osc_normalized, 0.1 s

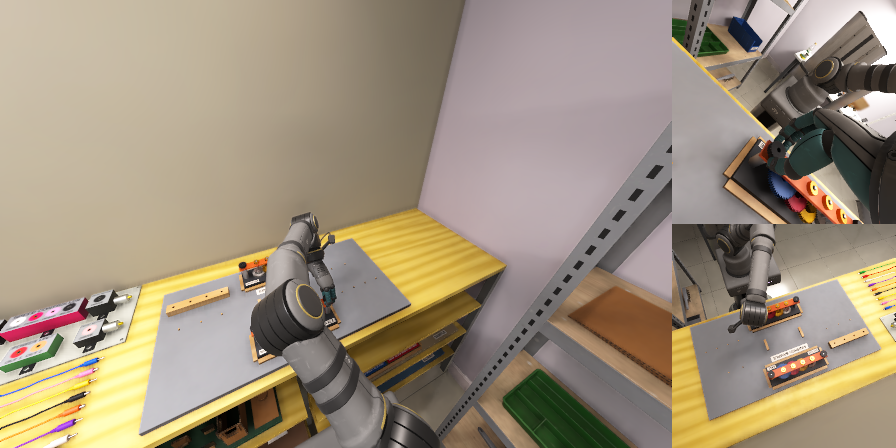R 411 -30 95, -5 0 -100, -100 -1 5, 17, tips 12 24 104, 20 55 105, 6 53 104. Base. Camera 21 122 624, 76 -35 -55, -42 -91 0

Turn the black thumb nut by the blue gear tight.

[-0.001, -0.002, 0.001, 0.000, 0.000, 0.000, 0.65, -0.013, -0.088, 0.025, 0.006, 0.047, 0.011, 0.007, 0.036, 0.015, 0.000, 0.000, 0.000]
